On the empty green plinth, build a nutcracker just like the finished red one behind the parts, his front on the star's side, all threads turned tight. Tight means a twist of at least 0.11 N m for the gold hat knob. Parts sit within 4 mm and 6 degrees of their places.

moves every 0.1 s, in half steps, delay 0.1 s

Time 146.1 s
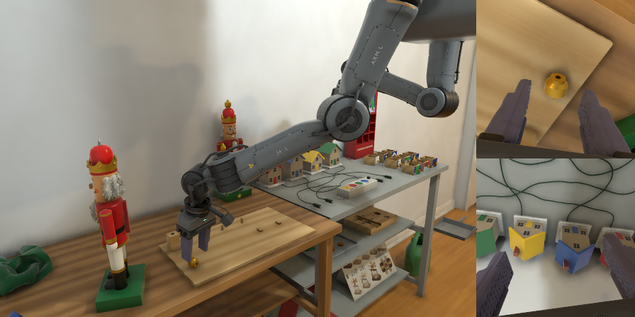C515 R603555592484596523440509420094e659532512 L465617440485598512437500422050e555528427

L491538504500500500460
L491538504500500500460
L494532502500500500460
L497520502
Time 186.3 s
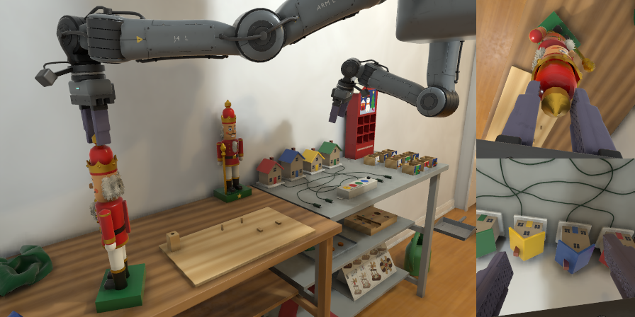C515 R603555592484596523440509420094e659532512 L422535422500600500418500558033e510485423

L500500500499394498500
L500500500497394500500
L500500500498392501500
L500500500500392500500
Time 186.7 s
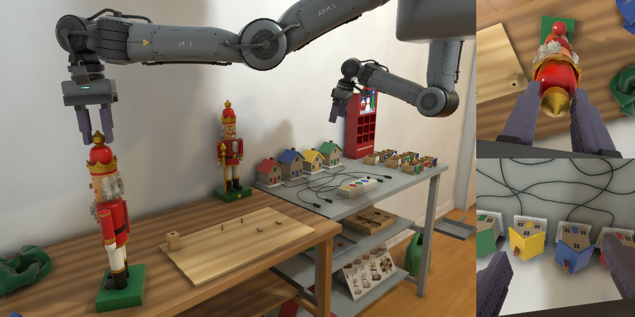C515 R603555592484596523440509420094e659532512 L422535422500600500402500480033e511489425

L499500498500392500500
L498500501500394500500
L500500500500394500500
L500500500498392501500e491484512
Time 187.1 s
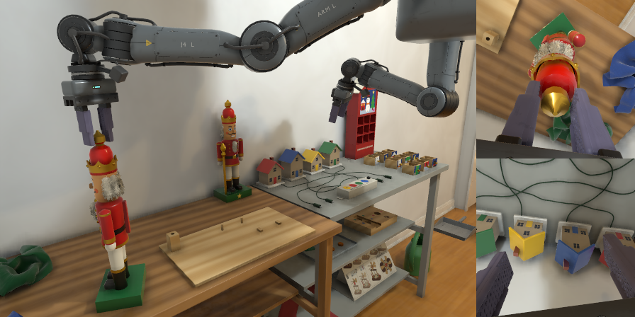C515 R603555592484596523440509420094e659532512 L422535422500600500448500414033e512489427

L500500500498392501500
L500498500500394500500
L499500498500394500500e482462516
L499500498500392500500
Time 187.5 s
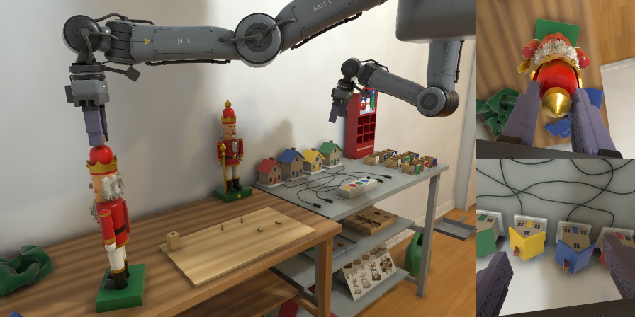C515 R603555592484596523440509420094e659532512 L422535422500600500527500404033e510485429

L501498502500392500500
L500500500500394500500
L500500500500394500500
L500500500500392500500e489466508
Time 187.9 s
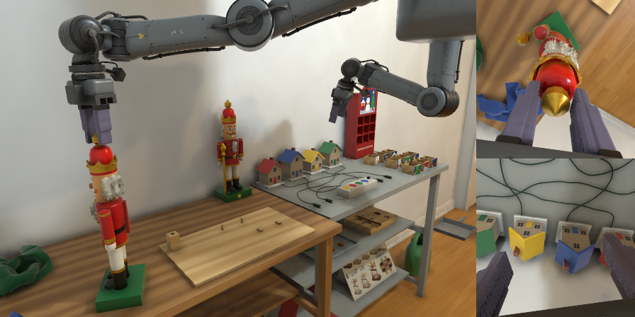C515 R603555592484596523440509420094e659532512 L422535422499600500589500454033e506476433

L500500500500392500500
L500500500500394500500
L500498500500394500500
L500500500500412500500e498492501
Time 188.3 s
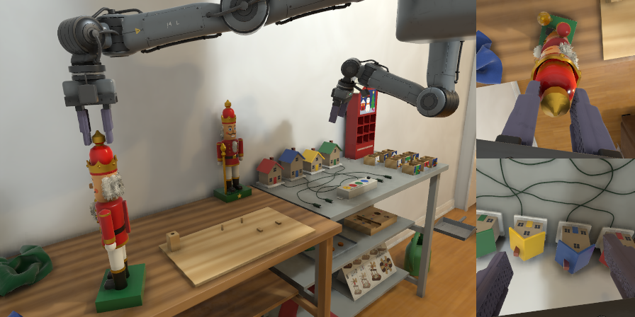C515 R603555592484596523440509420094e659532512 L422535422500600500594500534033e504468434

L500500500500454500500
hold
hold
L500500500500500500491
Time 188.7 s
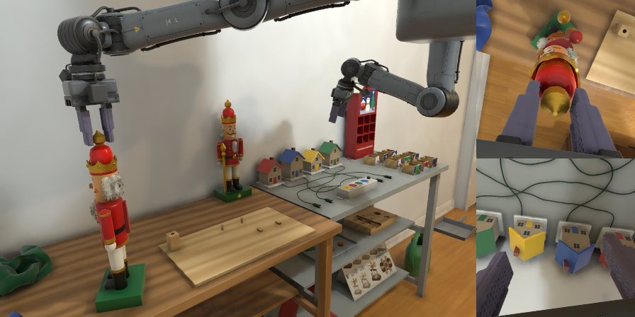C515 R603555592484596523440509420094e659532512 L422535422500600500573500568033e503467434

L500500500
hold
hold
L500500500500502500496
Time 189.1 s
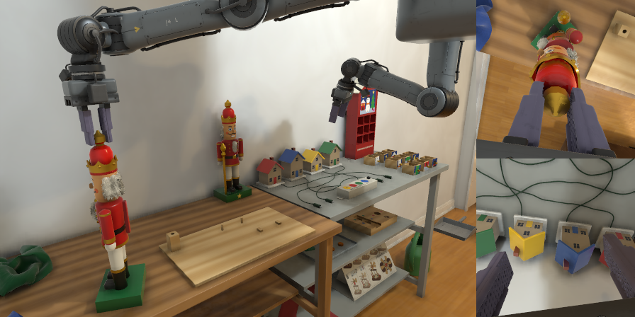C515 R603555592484596523440509420094e659532512 L422535422500600500573500568026e503467434

hold
Le503512500
Le507528500
Le509536496
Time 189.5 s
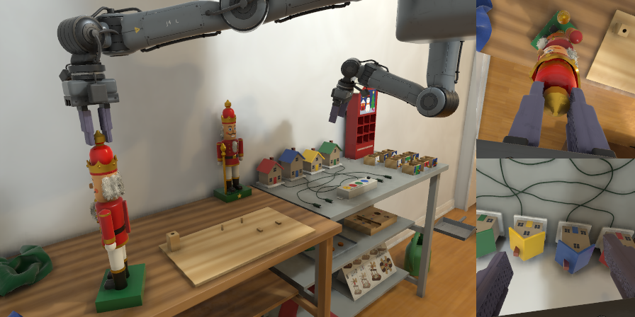C515 R603555592484596523440509420094e659532512 L422535422500600500573500568026e504468434

Le511538492
L499500498500504500500e512538489
L499500498500540500500e513538488
L500500500500582500500
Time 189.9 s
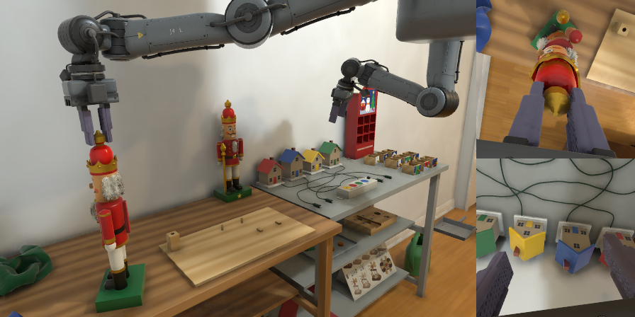C515 R603555592484596523440509420094e659532512 L422535422500600500577500564026e506476433

L500500500500604500500
L500500500500608500500
L500500500500606500500
L498500501500606500500
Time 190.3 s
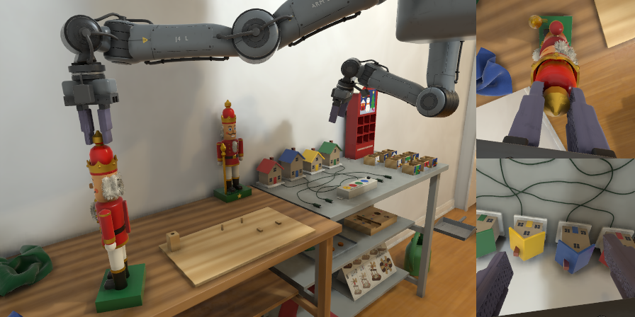C515 R603555592484596523440509420094e659532512 L422535422500600499600500492026e509484430

L500500500500608500500
L500500500502608499500
L500500500502606499500
L500500500500606500500
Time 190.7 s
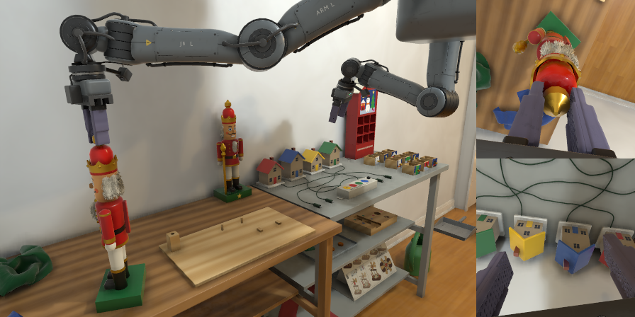C515 R603555592484596523440509420094e659532512 L422535422500600500562500421026e511489427

L500500500500606500500
L500500500500608500500
L499500498502608499500e493486488
L499500498502606499500e487474482
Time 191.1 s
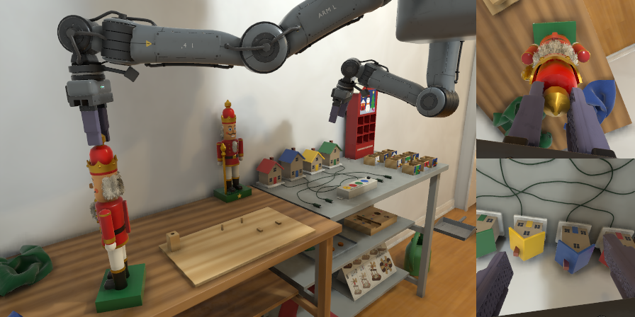C515 R603555592484596523440509420094e659532512 L422535422500600500485500401026e512490426

L500500500500606500500
L501500502500608500500
L500500500500608500500
L500500500500606500500
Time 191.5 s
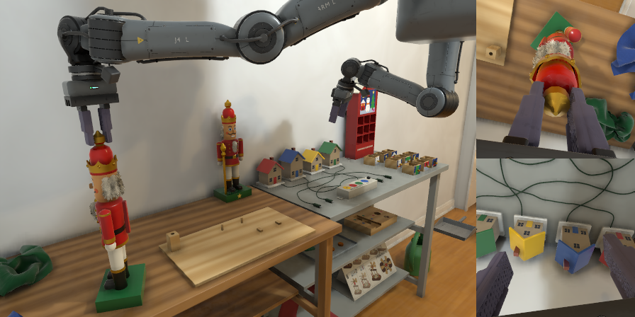C515 R603555592484596523440509420094e659532512 L422535422500600500417500444026e509485423

L500500500500606500500
L500500500500608500500
L500500500499606498500
L500500500499606498500
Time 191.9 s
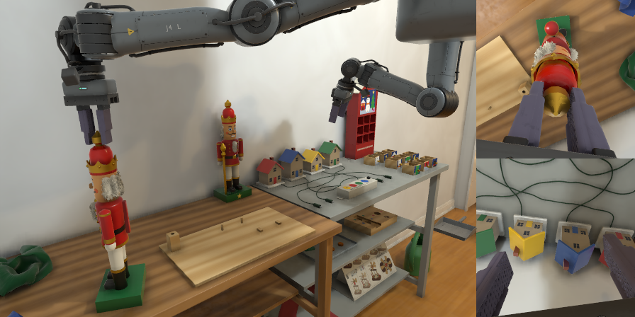C515 R603555592484596523440509420094e659532512 L422535422500600500402500522026e506477419

L502500499500608500500
L502500499502602499500e496482495
L500500500500566500500
L500500500500526500500
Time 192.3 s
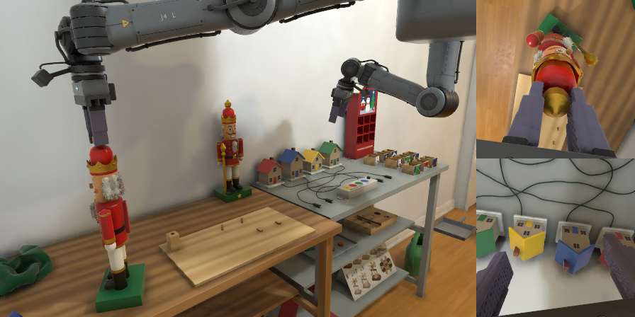C515 R603555592484596523440509420094e659532512 L422535422500600500443500582027e505470417

hold
hold
L500500500500500500490
hold
hold
